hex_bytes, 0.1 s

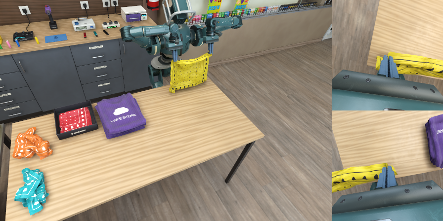R 109 764 1247, 14 94 -31, -91 -1 -42, 2. L 383 764 1378, 16 94 -31, -90 1 -43, 3. Base. Camera 1102, 4 72 70, 100 -6 0

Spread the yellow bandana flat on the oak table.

8507FC88A800800800FFF855803890800800800FFF800800800
